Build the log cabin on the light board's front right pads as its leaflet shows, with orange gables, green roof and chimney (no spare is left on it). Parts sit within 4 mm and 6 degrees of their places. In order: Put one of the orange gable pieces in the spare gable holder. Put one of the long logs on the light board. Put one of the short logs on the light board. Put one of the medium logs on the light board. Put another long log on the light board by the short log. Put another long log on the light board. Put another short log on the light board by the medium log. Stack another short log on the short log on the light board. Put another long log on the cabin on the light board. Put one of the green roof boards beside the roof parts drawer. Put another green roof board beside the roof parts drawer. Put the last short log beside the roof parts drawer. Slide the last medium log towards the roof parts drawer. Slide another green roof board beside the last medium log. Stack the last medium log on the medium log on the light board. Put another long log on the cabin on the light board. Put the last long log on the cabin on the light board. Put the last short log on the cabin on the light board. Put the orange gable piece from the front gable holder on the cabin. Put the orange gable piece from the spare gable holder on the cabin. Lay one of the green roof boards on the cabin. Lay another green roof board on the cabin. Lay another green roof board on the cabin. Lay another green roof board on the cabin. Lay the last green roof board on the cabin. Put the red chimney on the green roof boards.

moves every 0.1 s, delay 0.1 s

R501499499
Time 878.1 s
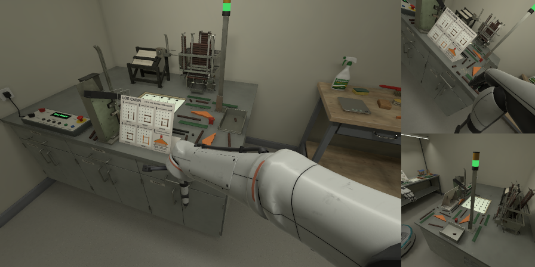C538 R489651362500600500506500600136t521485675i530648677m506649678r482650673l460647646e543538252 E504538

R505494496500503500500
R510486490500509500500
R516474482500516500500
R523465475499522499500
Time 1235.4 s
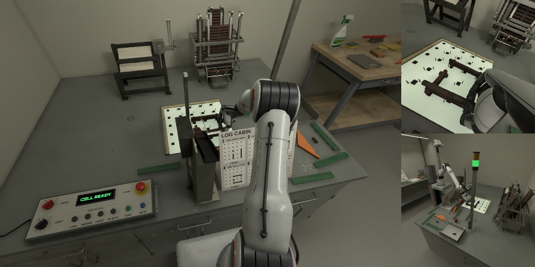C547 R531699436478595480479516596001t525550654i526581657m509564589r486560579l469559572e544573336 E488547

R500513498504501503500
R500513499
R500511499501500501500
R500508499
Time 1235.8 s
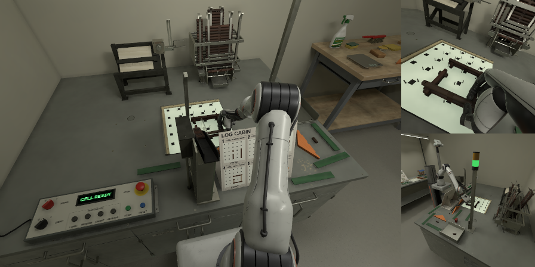C547 R531704436475596484479511597001t525550654i526581657m509564589r486560579l469559572e545575337 E488547

hold
hold
Rt500505499i501495498r499501500
Rt500502499i500498499r500501500
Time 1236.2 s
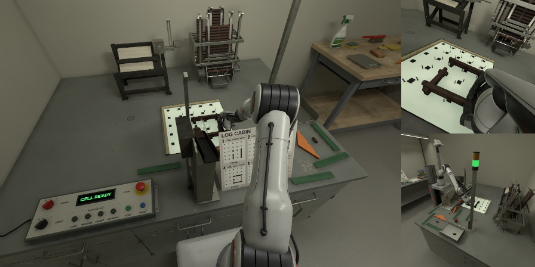C547 R531706437475596485479510597001t525550654i526581656m509564589r486560579l469559572e546576338 E488547

Rt500499500i500501500r500499500
Rt500499500r500499500
Rt501498499i500502500
Rt500498499i499503500
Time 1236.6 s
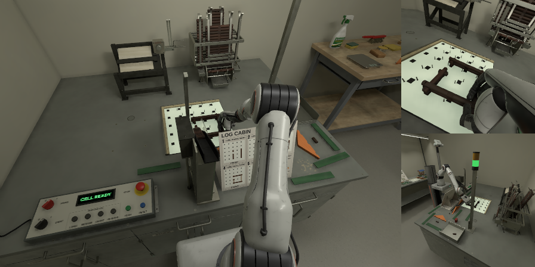C547 R531706437475596485479510597004t525548654i526582656m509564589r486559580l469559572e546576338 E488547

R499500499t500495500i499506500m500499502r500500502l500499502
Ri499506500m500499508r500497504
Rt500498501m500499508r500498508l500499506
Rm500500509r500499506l502496506
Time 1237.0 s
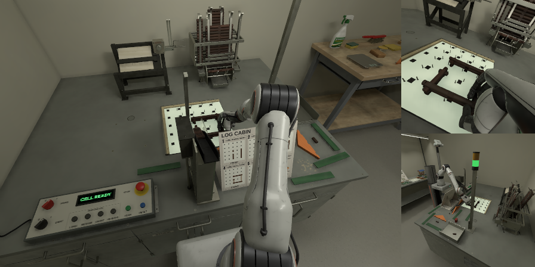C547 R531706437475596485479510597011t525543654i525588656m509563594r486558582l469558574e546576338 E488547

Rm500500508r500500504l501498508
Rm500498506r500500503
R500497499m500499504r500500503l500501504
R500489499m500500502r500500503
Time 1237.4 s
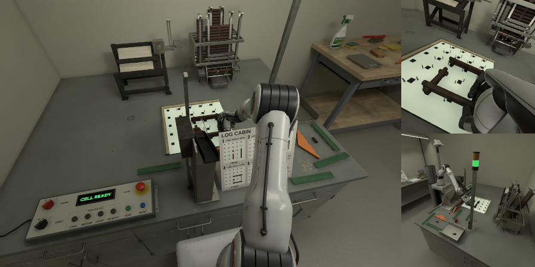C547 R531706437475596485479510597011t525544654i525590656m509562603r486557588l469556582e546576338 E488547

R501481499r500500503l501500502
R507477500501500499500r500500503l501499501
R515478502503500498500r500500503
R530480505505500496500
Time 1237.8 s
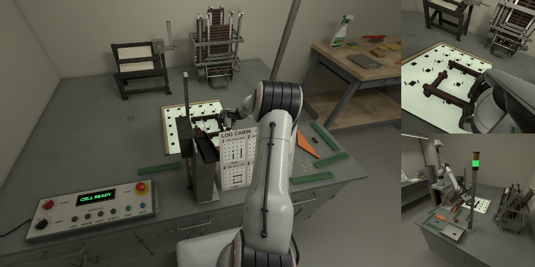C547 R532700437475596486479509597011t525544654i525590656m509562605r486557592l470556584e546572335 E488547

R545481508507500494500
R553480510508500493500
R553479509509500493500
R541483506507500494500
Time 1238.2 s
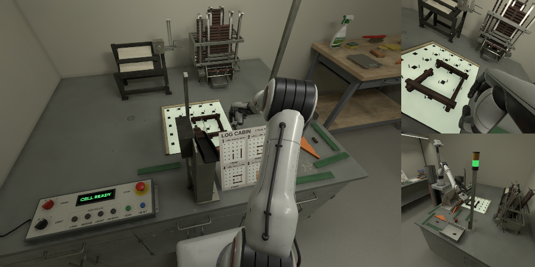C547 R550691441483598496480501598011t525544654i525590656m509562605r486557594l470555584e551568331 E488547

R528488504505500495500
R513494502
R504498500
hold
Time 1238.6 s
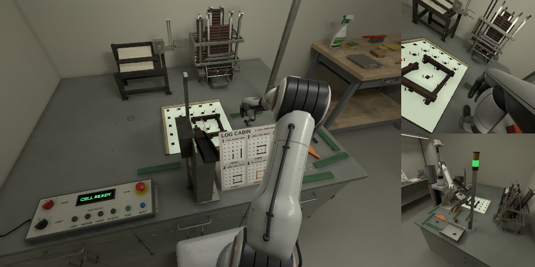C547 R564686444489599503479495598011t525544654i525590656m509562605r486557594l470555584e555567329 E488547

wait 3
R499499499
hold
R499499498
hold
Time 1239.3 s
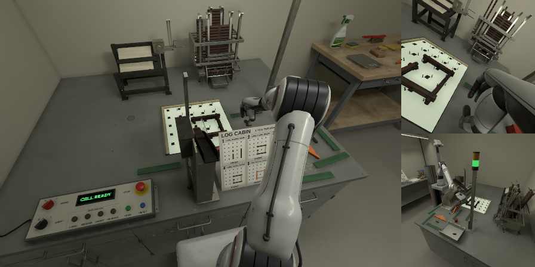C547 R564686444490599503479495598011t525544654i525590656m509562605r486557594l470555584e555567329 E488547

R499499499
hold
B500496500
R500499499 B500485500
B500469501
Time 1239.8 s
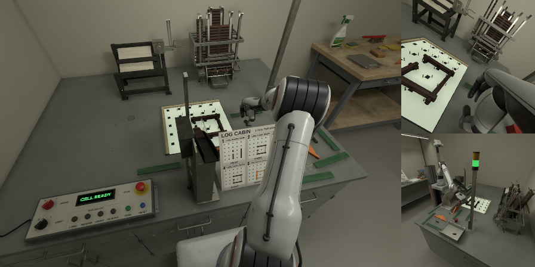C547 R564686444490599503479495598011t525544654i525590656m509562605r486557594l470555584e557567329 E488547

B500456501
B500448501
B500445501
B500448501
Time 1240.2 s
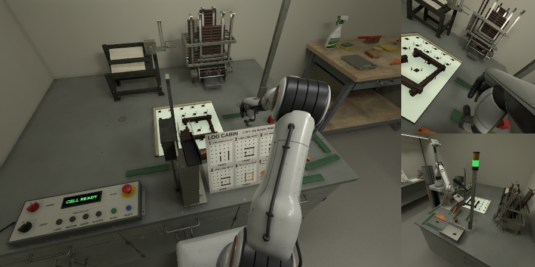C547 R564686443490599503480495598011t525544654i525590656m509562605r486557594l470555584e555567329 E488547

B500457500
B500471500
B500486500
hold
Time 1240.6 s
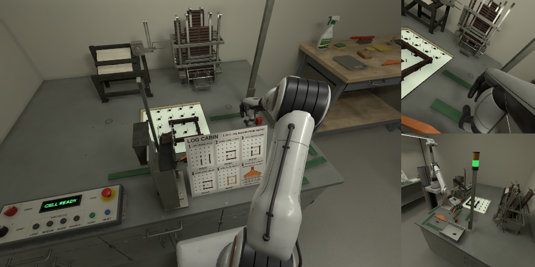C548 R563687443489599503479495598011t525544654i525590656m509562605r486557594l470555584e554567329 E488547

hold
hold
hold
hold
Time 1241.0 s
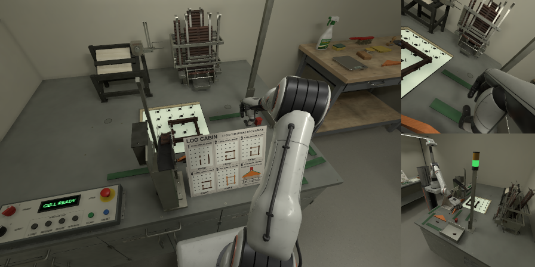C547 R563686444490599503479495598011t525544654i525590656m509562605r486557594l470555584e555567329 E488547

hold
R511502497500500499500t500498500i500502500
R524505494500500498500t499492500i499507500
R538509491500500497500t499489502i499510500
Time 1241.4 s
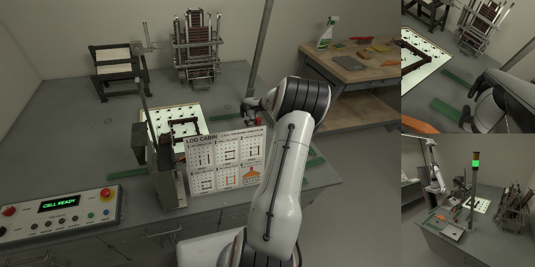C547 R565687443491600503479495598011t525543654i525590656m509562605r486557594l470555584e556567329 E488547

R548511489499501496500t499491501
R554513486499501495500t499496500
R556514483500500494500
R556514479501500492500
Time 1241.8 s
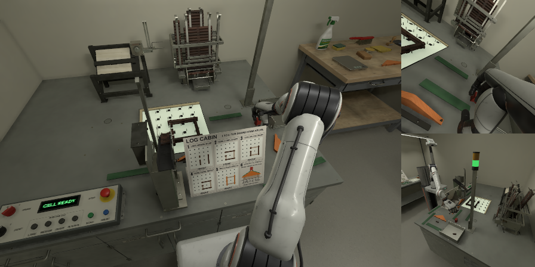C547 R585692439496600502480497598026t524533655i524600656m509562605r486557594l470555584e563571329 E488547

R554513477501500491500
R553513475501500491500
R552514475501500491500
R550514476501501491500
